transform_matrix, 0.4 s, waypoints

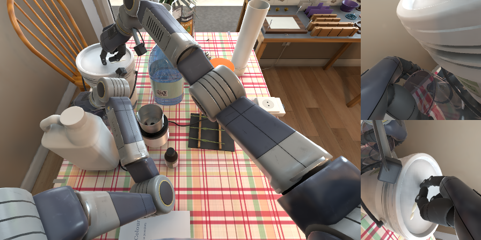R 633 215 252, 43 4 -90, -21 98 -6, 0, tips 33 78 94, 28 109 122, 5 40 64, -10 37 59, -22 37 55. L 483 324 121, 6 18 -98, -26 -95 -19, 96, tips 14 10 123, 21 -105 124, 3 -104 126, -13 -102 123, -28 -99 105. Base. Head 0 57. Camera 103 1 657, 54 0 -84, 0 -100 0
right matrix: -0.876 -0.214 0.432 0.633 -0.216 0.975 0.044 0.215 -0.431 -0.055 -0.901 0.252; gripper: 0.000; thumb: 0.033 0.078 0.094; index: 0.028 0.109 0.122; middle: 0.005 0.040 0.064; ring: -0.010 0.037 0.059; little: -0.022 0.037 0.055
left matrix: 0.963 -0.264 0.058 0.483 -0.270 -0.946 0.181 0.324 0.007 -0.190 -0.982 0.121; gripper: 0.096; thumb: 0.014 0.010 0.123; index: 0.021 -0.105 0.124; middle: 0.003 -0.104 0.126; ring: -0.013 -0.102 0.123; little: -0.028 -0.099 0.105
base: 0.000 0.000 0.000
head: 0.001 1.001

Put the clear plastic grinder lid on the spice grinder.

right matrix: -0.875 -0.217 0.433 0.632 -0.232 0.973 0.020 0.214 -0.426 -0.083 -0.901 0.245; thumb: 0.034 0.078 0.095; index: 0.034 0.109 0.122; ring: -0.010 0.038 0.059
left matrix: 0.948 -0.312 0.069 0.484 -0.319 -0.932 0.170 0.323 0.012 -0.183 -0.983 0.138; gripper: 0.085; thumb: 0.014 -0.028 0.125; index: 0.019 -0.090 0.128; middle: 0.005 -0.087 0.126; ring: -0.012 -0.093 0.125; little: -0.028 -0.100 0.105
head: -0.002 1.000
